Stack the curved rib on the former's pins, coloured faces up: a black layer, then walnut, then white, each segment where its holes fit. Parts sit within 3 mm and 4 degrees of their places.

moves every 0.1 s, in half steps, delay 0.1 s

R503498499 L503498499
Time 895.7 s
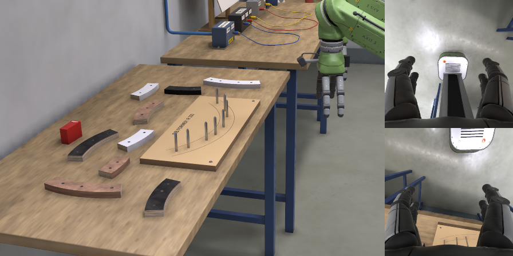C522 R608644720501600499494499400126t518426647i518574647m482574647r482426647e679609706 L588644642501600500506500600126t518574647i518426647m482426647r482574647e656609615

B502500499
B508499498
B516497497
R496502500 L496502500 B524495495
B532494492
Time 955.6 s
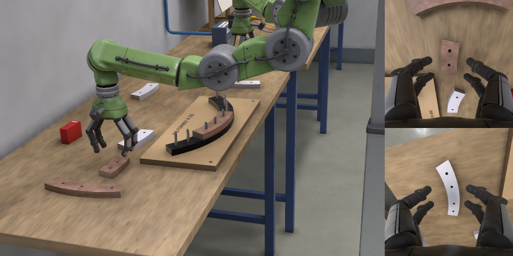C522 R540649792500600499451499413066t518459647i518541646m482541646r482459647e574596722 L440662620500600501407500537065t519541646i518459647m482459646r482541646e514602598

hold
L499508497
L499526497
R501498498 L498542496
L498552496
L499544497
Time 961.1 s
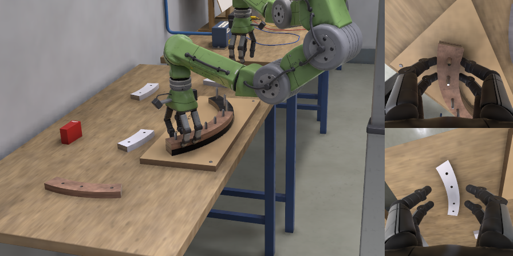C522 R540649792500600499451499413066t518459647i518541646m482541646r482459647e574596722 L487666641500600501446499584037t519526646i518473646m482473646r482526646e548611593

Lt500486496i500521494m500521494r500480494
Lt500501500i500501500m500501500r500499500
L502500497i500499500m500499500r500501500
L502498497t500501500i500499500m500499500r500501500
L502490497t500501500i500499500m500499500r500501500
L500478493t500502500i500498500m500498500r500502500
L493450489500502500500t500509500i500491500m500491500r500509500
L482430480500508500500t500513500i500489500m500489500r500513500
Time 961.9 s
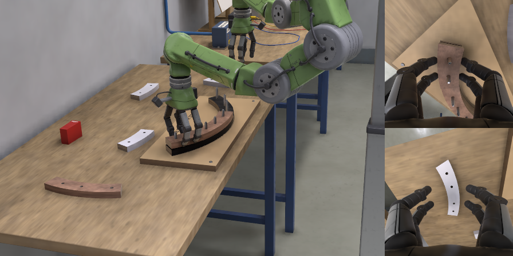C522 R540649792500600499451499413066t518459647i518541646m482541646r482459647e574596722 L486663641500600501446499584044t519530646i518470646m482470646r482530646e548610593

L459438460500518500500t500509500r500510500
L435458441498526499500r500505500
L422478433498530499500
L418492431500532500500
L418498428499534502500
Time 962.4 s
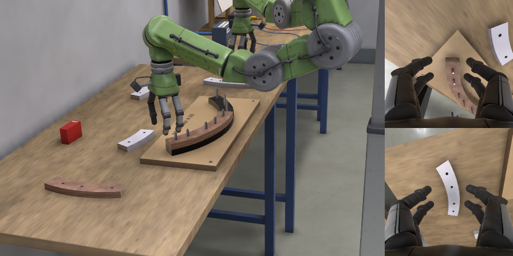C522 R540649792500600499451499413066t518459647i518541646m482541646r482459647e574596722 L473650629501600501462499592065t519541646i518460646m482460646r482541646e541602594

L419500426499534502500
L422500428499534502500
L423500431499534502500
L420500432499532502500
L417498432501532503500
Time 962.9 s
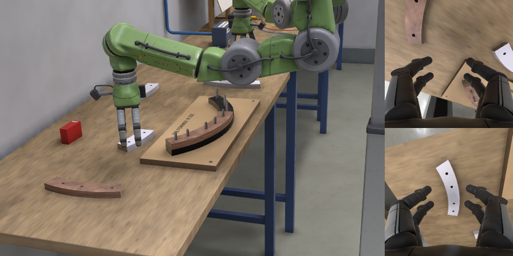C522 R540649792500600499451499413066t518459647i518541646m482541646r482459647e574596722 L451651611502600500492500600065t519541646i518460646m482459646r482541646e525597592

L416502431501534503500
L417510432501534503500
L422524436500530504500
L435538441500526504500
L458542462501518503500
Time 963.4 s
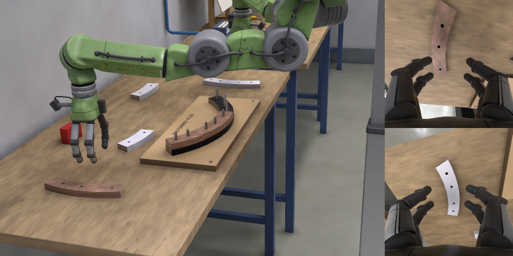C522 R539649792500600499451499413066t518459647i518541646m482541646r482459647e574596722 L429653594502600500523499597065t519541646i518460646m482459646r482541646e506590587

L480538483
L496526495500502504500
L502514501
L503504502499500502500
hold
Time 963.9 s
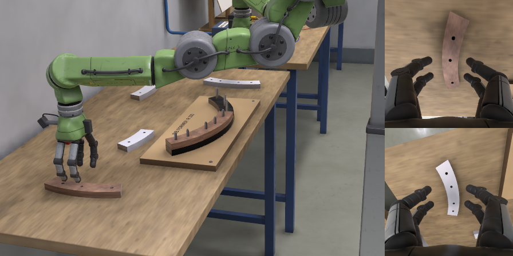C522 R540649791500600499451499413066t518459647i518541646m482541646r482459647e574596722 L423662588501600500531499595065t519541646i518459646m482459646r482541646e500590585

hold
hold
L503516502
L505534503
L503548502
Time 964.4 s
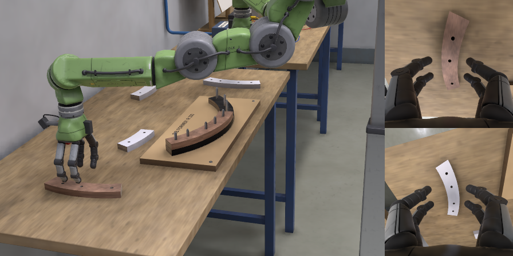C522 R539649791500600499451499413066t518459647i518541646m482541646r482459647e574596722 L423663589501600500531500595065t519541646i518459646m482459646r482541646e500591586

L498548499
L501536498
L503516499
L504504500
hold
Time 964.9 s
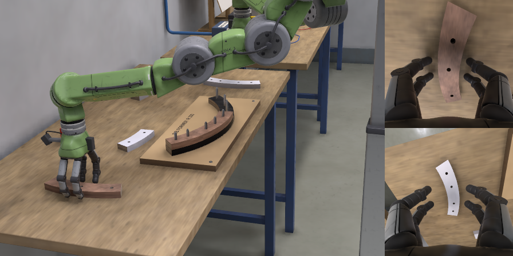C522 R539649792500600499451499413066t518459647i518541646m482541646r482459647e574596722 L423674589501600500531500595065t519541646i518459646m482459646r482541646e498594586

hold
hold
Lt500497500i500503500m500503500r500497500
L503500499t500492500i500508500m500508500r500491500
L504502498t500488500i500512500m500512500r500488500
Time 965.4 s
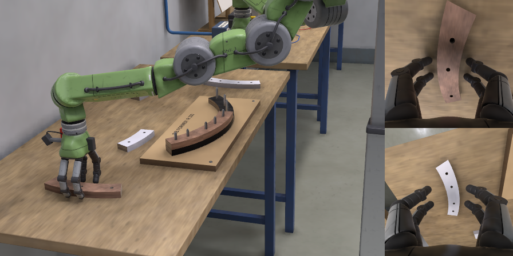C522 R540649792500600499451499413066t518459647i518541646m482541646r482459647e574596722 L423674589501600500531500595063t519539646i518461646m482460646r482540646e499594586

Lt500488500i500512500m500512500r500488500
Lt500489500i500511500m500511500r500489500
Lt500494499i500510498m500510498r500490498
L503484499t500484495i500525492m500524492r500476492
L503464499t500474489i500538482m500537483r500463483
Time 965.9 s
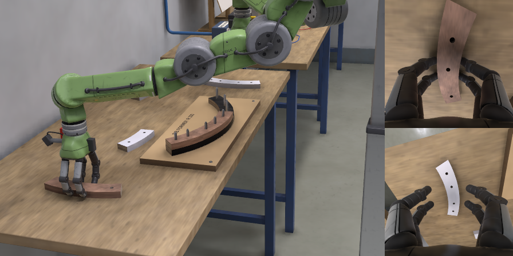C522 R540649792500600499451499413066t518459647i518541646m482541646r482459647e574596722 L423674589501600500531500595040t519528647i518472647m482472647r482528647e499594586

L507432504500498500500t500473488i500539481m500539482r500462482
L516410512500492500500m500538483
L534408540500480500500t500474489i500538482
L554422569501470498500r500463483
Re497502501 L567450589501460498500e549498535
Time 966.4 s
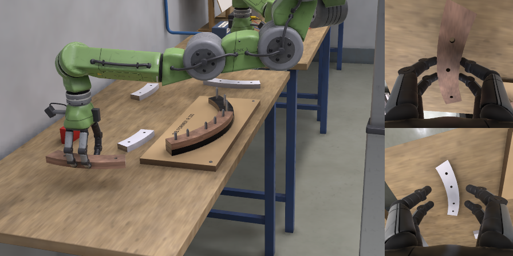C522 R540649791500600499451499413066t518459647i518541646m482541646r482459647e574596722 L428655595500600500521500598037t518526646i518473646m482473646r482526646e505592587

L573474599501454498500
L576492601499452497500
L578498602499452497500
L580500603501452498500
L579500605501452498500
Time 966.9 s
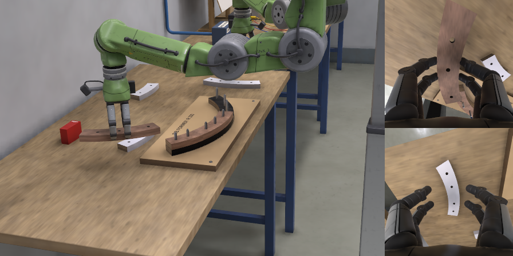C522 R540649792500600499451499413066t518459647i518541646m482541646r482459647e574596722 L448649622500600500479500598037t518526646i518473646m482473646r482526646e520595596

L579502605502452497500
L581502604502452497500
L582500603501452498500
L582496603501452498500
L581498602503452499500
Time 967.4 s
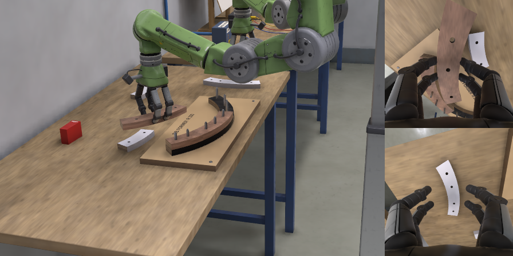C522 R540649792500600499451499413066t518459647i518541646m482541646r482459647e574596722 L469650650500600500438500579037t518526646i518473646m482473646r482526646e530600604

L577502599503452499500
L579502601501452498500
Re496492502 L580498603501452498500
L581498602503454499500
L579498601503454499500
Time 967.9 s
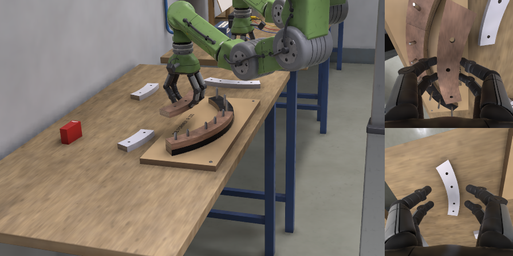C522 R540649792500600499451499413066t518459647i518541646m482541646r482459647e574596722 L491650678500600500410500543037t518526646i518473646m482473646r482526646e535603616

L579498601502452501500
L579500601502452501500
L578504598503454499500
L574504593503458499500
L557504571503468499500
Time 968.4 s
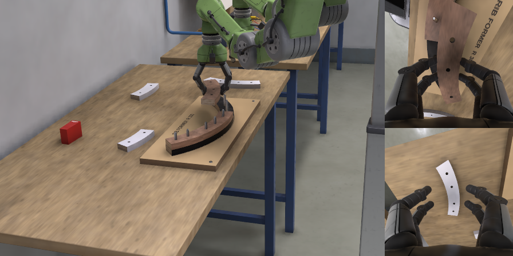C522 R540649792500600499451499413066t518459647i518541646m482541646r482459647e574596722 L512651705499600500400499501037t518526646i518473646m482473646r482526646e540601633

L537504546503478499500
L520502524503486499500
L510500511503492499500
hold
L501498498
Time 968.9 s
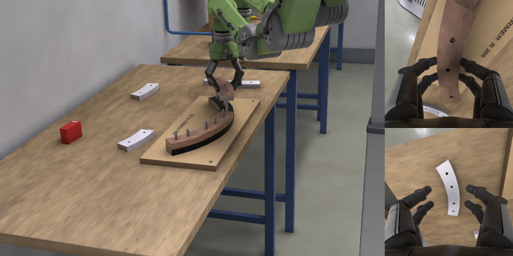C522 R540649792500600499451499413066t518459647i518541646m482541646r482459647e574596722 L520652715500600500401500485037t518526646i518473646m482473646r482526646e543598642

hold
hold
hold
Re497508505 L499504497e498510503
L497510498
L498512496
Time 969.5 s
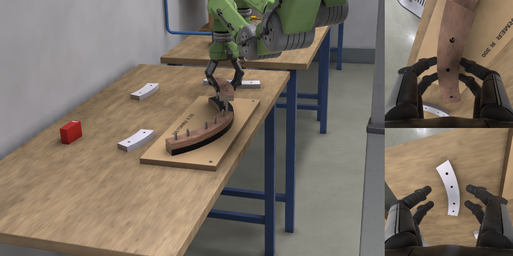C522 R540649792500600499451499413066t518459647i518541646m482541646r482459647e574596722 L520653715500600501401500485037t518526646i518473646m482473646r482526646e542599642

L499510497
L502516497
L501518498
L501522498502500501500
L499526497
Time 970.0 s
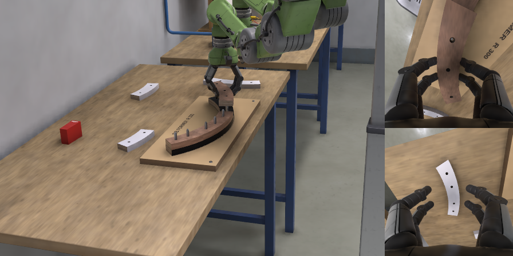C522 R540649792500600499451499413066t518459647i518541646m482541646r482459647e574597722 L519657715500600501401500485037t518526646i518473646m482473646r482526646e542601642

L501530498
L500530500
L501520498
L499512497
L501506498
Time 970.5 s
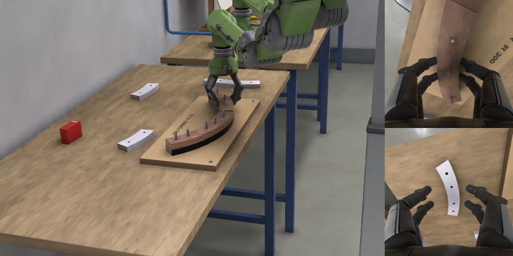C522 R540649792500600499451499413066t518459647i518541646m482541646r482459647e574597722 L519665715500600501401500485037t519526646i518473646m482473646r482526646e542603642

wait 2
Lt500487496i500521494m500520494r500480494
L501500498t500501500i500501500m500501500r500499500
Li500499500m500499500r500501500
L501496498t500501500i500499500m500499500r500501500
R494498499500498500500 L500488496t500501500i500499500m500499500r500501500
R484498499500494500500 L500474493t500502500i500498500m500498500r500502500
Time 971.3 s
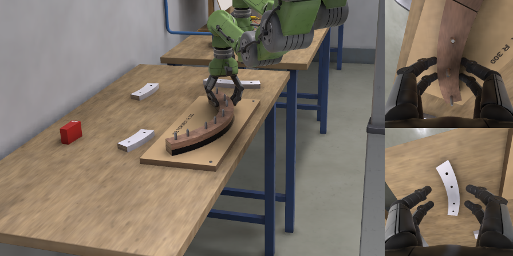C522 R540649792500600499451499413066t518459647i518541646m482541646r482459647e574597722 L519665715499600501401500485042t519528646i518470646m482471646r482529646e542603642

R467500501501486498500 L492446483t500509500i500491500m500491500r500509500
R454508502501482498500 L478428470t500512500i500488500m500488500r500512500
R458528503500484500500 L461440445498504499500i500491500m500491500r500510500
R471546501501488503500 L445462421498506499500
R488544500502494501500 L437480407498506499500t500501500
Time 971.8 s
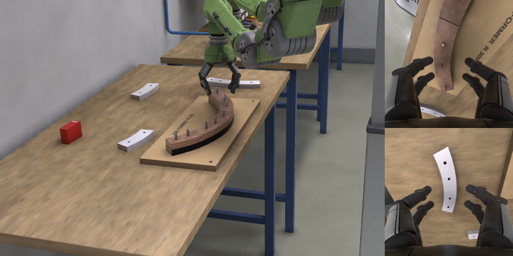C522 R531652793502600499461499408066t518459647i518541646m482541646r482459647e569595726 L514652709499600502401500486063t519540646i518460646m482461646r482539646e541603637

R498530499502498501500 L435490403497506501500
R501518498 L438496403497506501500
R501510498 L440500404t500500501
L442502400497504501500
L443502399497506501500
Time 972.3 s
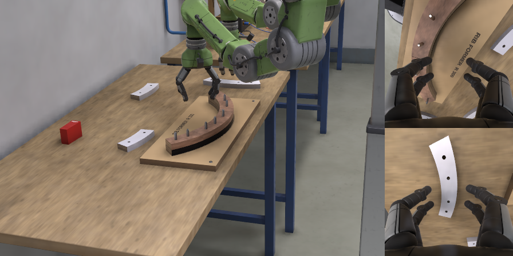C522 R529660793501600499464499407066t518459647i518541646m482541646r482459647e568597726 L497650685499600502400500491065t519541646i518459646m482460646r482541646e537607621

L445502398498506499500
L450502398498506499500
L453500398497506501500
L455500394497506501500
L459500392497506501500
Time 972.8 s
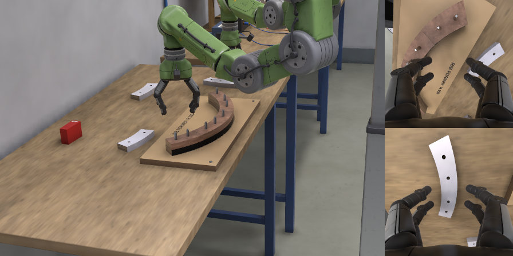C522 R529660794501600499464499407066t518459647i518541646m482541646r482459647e568597726 L482650658500600502400500496065t519541647i518459646m482460646r482541646e536609607

L462500390497506501500
L466500387498506499500
L471500388500506500500
L473498387499506502500
L477498385497506501500
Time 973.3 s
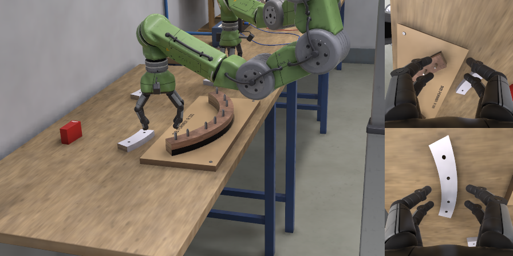C522 R529660794501600499464499407066t518459647i518541646m482541646r482459647e568597726 L472650630500600502400500502065t519541647i518459646m482460646r482541646e538608595

L480500384497506501500
L484502385497506501500
L487500384498506499500
Re499502502 L492502384498506499500e503486476
L496502385497506501500
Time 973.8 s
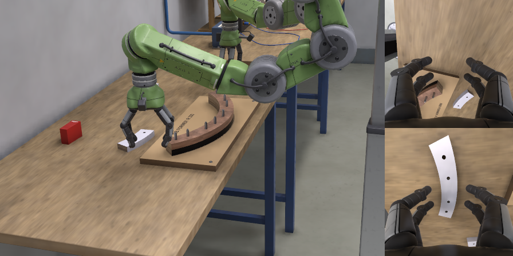C522 R529660794501600499464499407066t518459647i518541646m482541646r482459647e568597726 L466650599500600502400500508065t519541647i518459646m482460646r482541646e540607587

L498502386497506501500
L498500386498506499500
L499498391500506500500
L500498413
L500498439497502501500
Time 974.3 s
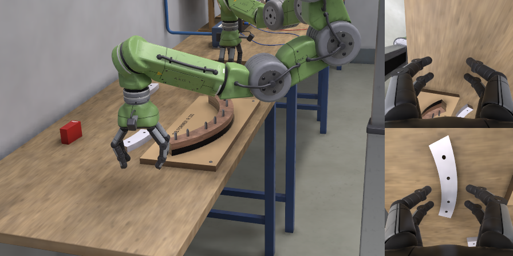C522 R529660793501600499464499407066t518459647i518541646m482541646r482459647e568598726 L465650569500600502401500513065t519541647i518459646m482460646r482541646e539604580

L502498463
L501498479
hold
hold
hold
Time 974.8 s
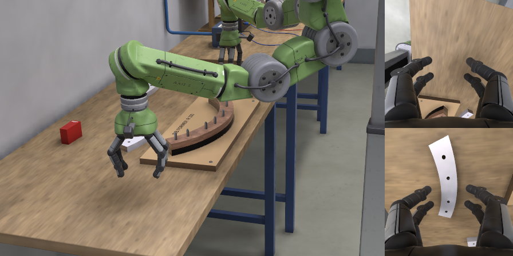C522 R529660793501600499464499407066t518459647i518541646m482541646r482459647e568598726 L464649560500600501401500514065t519541647i518459646m482460646r482541646e538603578

R501516498
R501536498502498501500
R501550498
R500550500
R501534498
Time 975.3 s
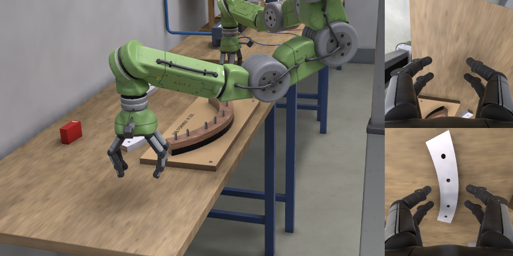C522 R529667794501600499465500406066t518459647i518541646m482541646r482459647e568600726 L464650560500600501401500514065t519541647i518459646m482460646r482541646e538603578

R502516497
hold
R502500497
hold
hold
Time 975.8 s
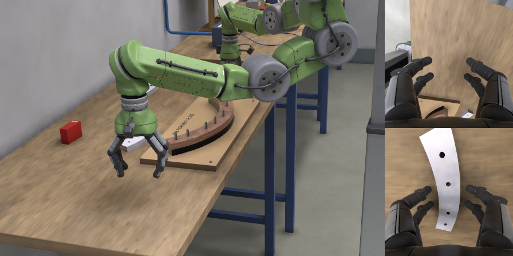C522 R528673793500600500465500406066t518459647i518541646m482541646r482459647e568601726 L464650560500600501401500514065t519541647i518459646m482460646r482541646e538603578

Rt501503500i500497501m500497501r500503500
R501502498t501508500i500491501m500492501r500508500
Rt500512500i500488500m500488500r500512500
R504502498t500512500i500488500m500488500r500512500
Rt500511500i500489500m500488500r500512500
Rt500508498i500489497m500489497r500511497
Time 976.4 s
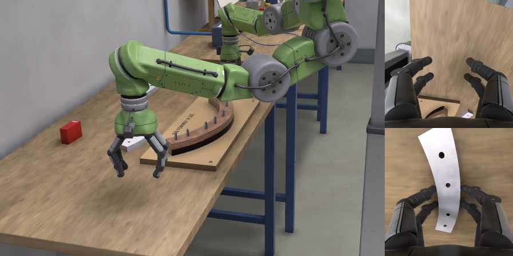C522 R529673793501600500465500406042t518471647i518529647m482529647r482470647e568601726 L464650560500600501401500514065t519541647i518459646m482460646r482541646e538603578

R502484497t500517494i500475491m500476491r500524491
R502464497t500526488i500462482m500462482r500537482
R499436494t500528488i500461482m500461482r500539482
R495414485500498500500t500527489m500462482r500538483
R489410460498490499500t500526489i500461482r500537483 L502500497
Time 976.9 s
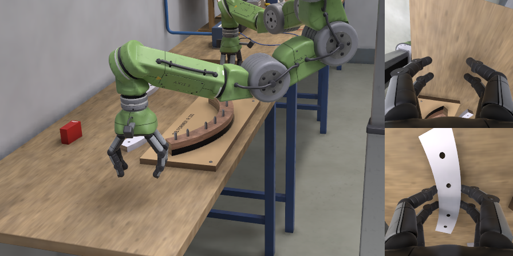C522 R528664793500600500465500406037t518474646i518527646m482527646r482473646e568601725 L464650560500600501401500514065t519541647i518459646m482460646r482541646e538603578

R483420436498484499500
R475444414498480499500
R472468400498478499500
R472488393498476499500
R473496392498474499500
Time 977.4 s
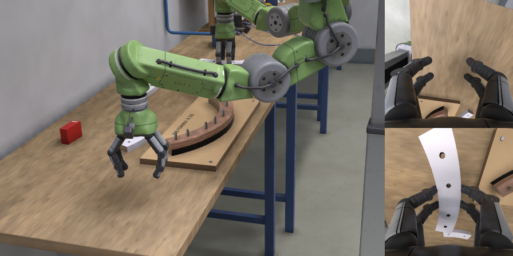C522 R522649773500600501481501402037t518474646i518527646m482527646r482474646e569600713 L464650560500600501401500514065t519541647i518459646m482460646r482541646e538603578

R473500392497474498500
R476502391497476498500
R475502388497476501500
R474502390497474501500
R474502390498474499500
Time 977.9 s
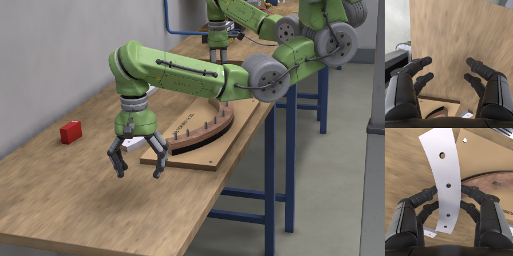C522 R515649743501600500504500400037t518474646i518527646m482527646r482474646e573604696 L464650560500600501401500514065t519541647i518459646m482460646r482541646e538603578

R476500391498476499500
R477498389497476501500
R477500389497474501500
R480502389498474499500
R481502390498476499500
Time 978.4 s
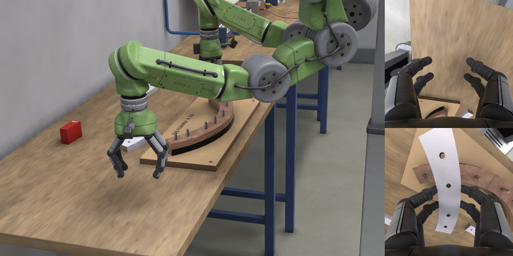C522 R508649714501600501527500404037t518474646i518527646m482527646r482474646e577606685 L464650560500600501401500514065t519541647i518459646m482460646r482541646e538603578

R483500391497476501500
R483500391497476501500
R487500391497476501500
R489496392499476502500
R489496392499474502500
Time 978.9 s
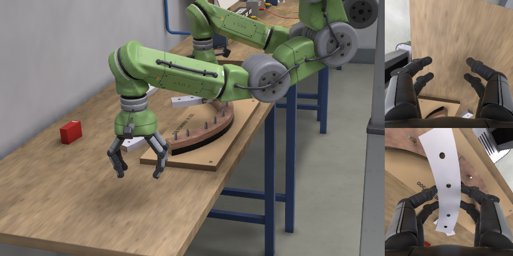C522 R503650684501600501548500412037t518474646i518527646m482527646r482474646e577608678 L464650560500600501401500514065t519541647i518459646m482460646r482541646e538603578

R487498391497474501500
R489504392498476499500
R489506399498478499500
R491506419497482501500
R494506445497488501500
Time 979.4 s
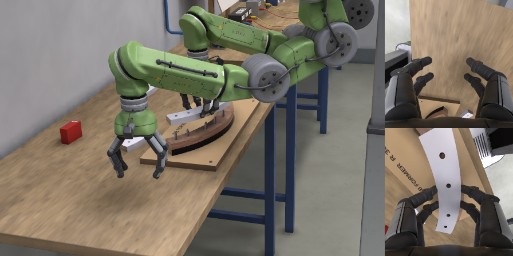C522 R499651656502600501566500425037t518474646i518527646m482527646r482474646e573608671 L464650560500600501401500514065t519541647i518459646m482460646r482541646e538603578

R498504468497492501500
R500500486
R500498496
R501500498499500502500
hold
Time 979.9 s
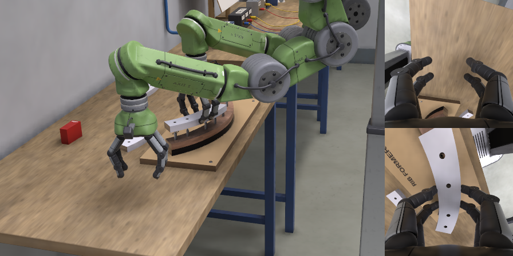C522 R498651649502600500570499428037t518474646i518527646m482527646r482474646e570608669 L464650560500600501401500514065t519541647i518459646m482460646r482541646e538603578

Re502476501
hold
hold
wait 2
R502498504
R504498505
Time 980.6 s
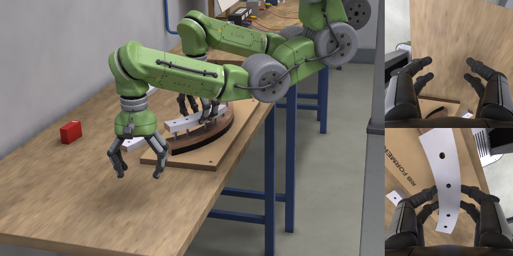C522 R498652649501600500570499428037t518474646i518527646m482527646r482474646e571608669 L464650560500600501401500514065t519541647i518459646m482460646r482541646e538603578

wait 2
R502498501
hold
R501502503
R502508504502498501500
R502512504
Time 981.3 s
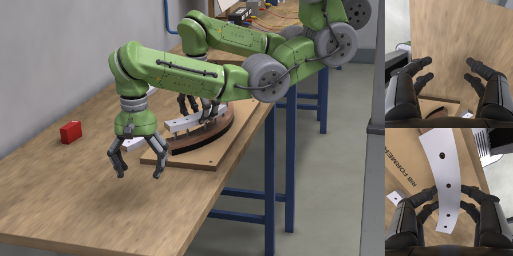C522 R498652650501600500570499428037t518474646i518527646m482527646r482474646e571608669 L464650560500600501401500514065t519541647i518459646m482460646r482541646e538603578

R502512504
R501512503500500500500
R502514501
R503516499
R502518501
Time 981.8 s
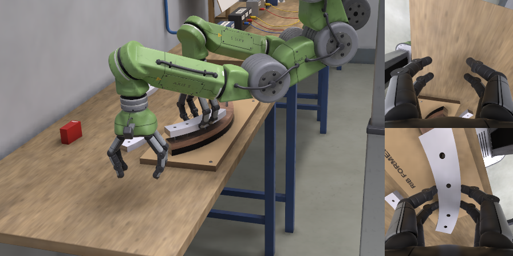C522 R498656650501600501570500429037t518474646i518527646m482527646r482474646e571610669 L464650560500600501401500514065t519541647i518459646m482460646r482541646e538603578

R502518501
R502514501
R502508501
hold
R502500501
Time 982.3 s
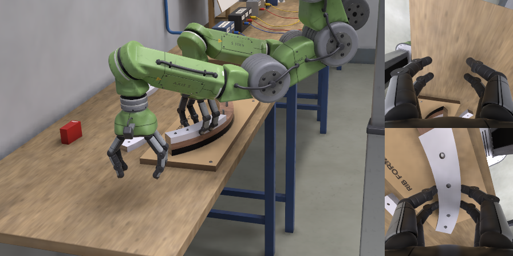C522 R498660650501600501570500429037t518474646i518527646m482527646r482474646e571612669 L464650560500600501401500514065t519541647i518459646m482460646r482541646e538603578

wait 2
Rt500515495i500476492m500477492r500521493
R502498501t500501500i500497500m500498500r500502500
Rt500499500i500501500m500501500r500499500
R502496501t500499500i500501500m500501500r500499500
R503490502t500499500i500501500m500501500r500499500
R501480506t500498500i500502500m500502500r500498500
R494460522500498500500t500492500i500508500m500508500r500492500
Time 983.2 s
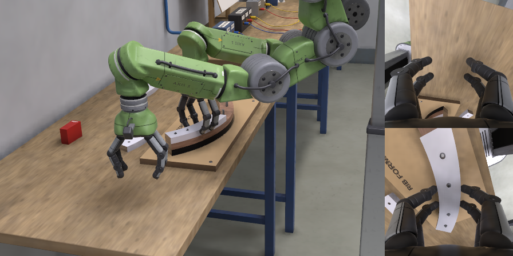C522 R498659650501600501570500429043t518471646i518530647m482530646r482471646e572611669 L464650560500600501401500514065t519541647i518459646m482460646r482541646e537603578

R487448544t500488500i500513500m500513500r500488500
R477458568500496500500i500510500m500510500
R468476586500494500500i500505500m500505500
R463490597500494500500
R464496600500494500500
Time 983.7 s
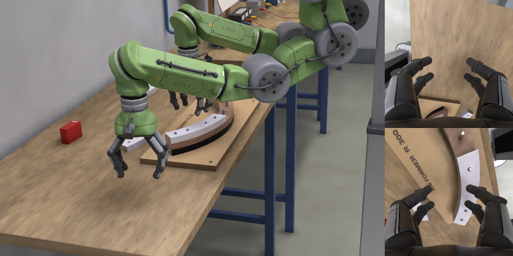C522 R491649666501600500573499432066t518459646i518541647m482541647r482460646e567606672 L464650560500600501401500514065t519541647i518459646m482460646r482541646e538603578

R463500597500494500500
R463498595502494501500
R463498595502494501500
R463496595501494503500
R464496596501494503500
